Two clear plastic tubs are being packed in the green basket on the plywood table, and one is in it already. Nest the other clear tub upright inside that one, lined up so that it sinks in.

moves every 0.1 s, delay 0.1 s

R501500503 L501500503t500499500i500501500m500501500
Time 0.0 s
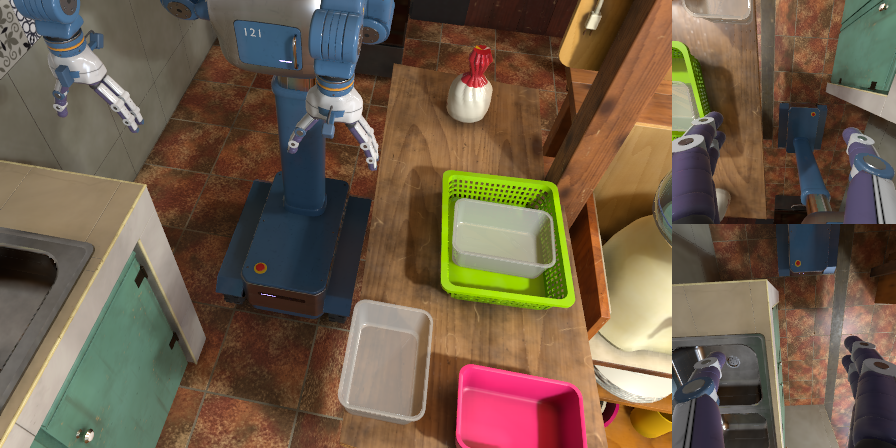C552 R392667439500600500598500481126t500425646i512574647m488574647e409593523 L503668418500600500402500519126t500575645i512426647m488426647e519593502

L502499501499502500500t500488500i500512500m500512500
R500498502 L504501496498505499500i500512500m500512500
L507503491497510498500t500489500i500511500m500511500
L510505488496514497500t500493499i500511499m500511499
L512507486494516496500t500494500i500511500m500511500
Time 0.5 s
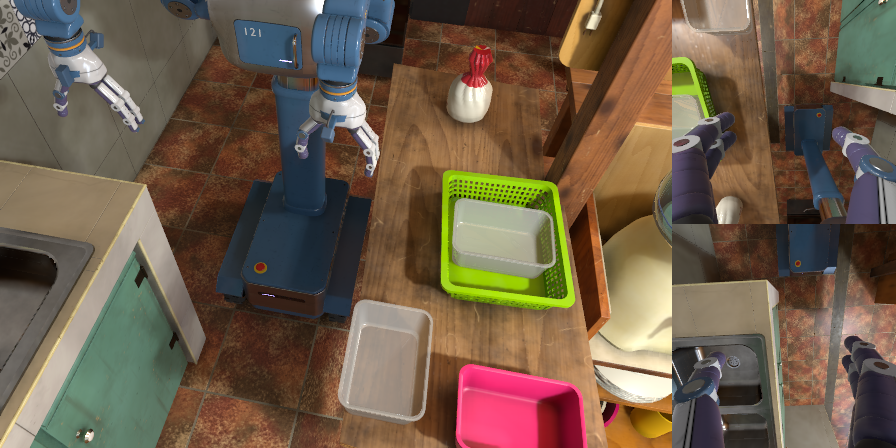C552 R392667440500600500598500481126t500425646i512574647m488574647e409593523 L506669414502600496406504533103t500561646i512441647m488441647e520594500

L513508485494516496500t500494500i500511500m500511500
R501499503 L513509485494517496500t500494500i500512500m500512500
L513510485494518496500t500493500i500512500m500512500
L513510485494517496500t500492500i500512500m500512500
L513511484494517496500t500491500i500512500m500512500
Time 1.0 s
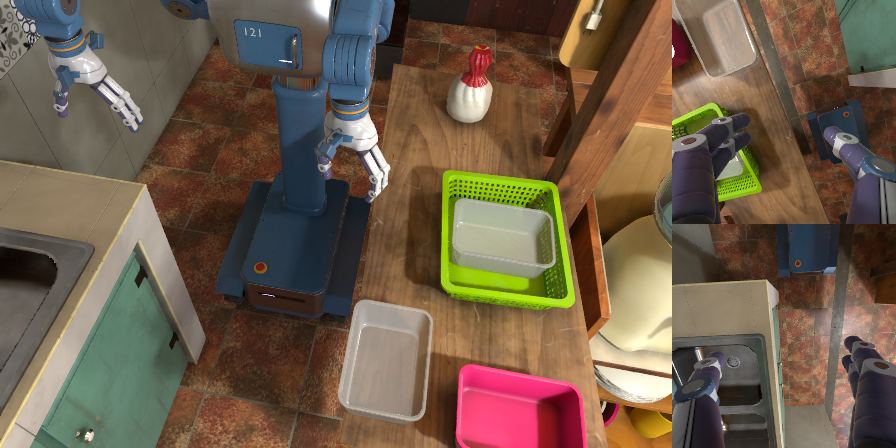C552 R392667440500600500598500481126t500425646i512574647m488574647e409593523 L512675404506599484422515561075t500551646i512459647m488459647e524595496

L513511484494517496500t500491500i500512500m500512500
L513512484494517496500t500491500i500505500m500505500
L513513485494517496500t500491500i500505500m500505500
L514513485494517496500t500489500
L514514485493518496500t500499500i500502500m500502500
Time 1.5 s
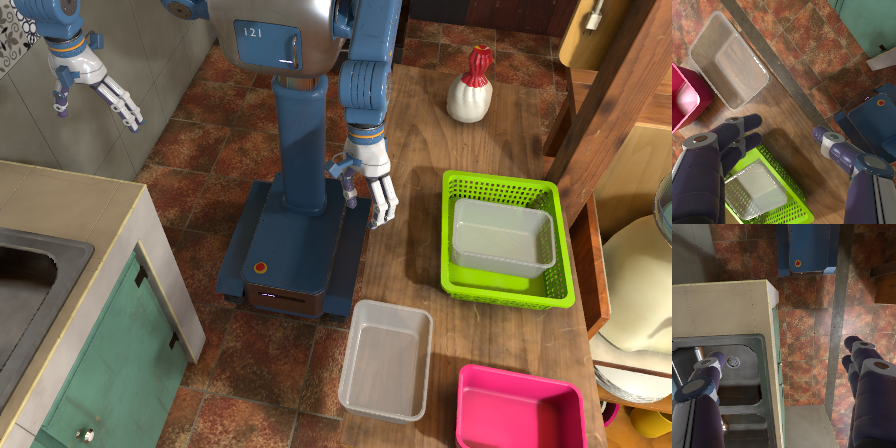C552 R392667440500600500598500481126t500425646i512574647m488574647e409593523 L519682393506596472447527581051t500537646i512469647m488469647e530598491

L514515485494517496500t500491498i500509498m500509498
L514515485494517496500t500495500i500501500m500501500
L514515484494517496500t500488498i500507499m500507499
L515517485494517496500t500500501i500498501m500498501
L515518485494517496500t500501500i500497500m500497500
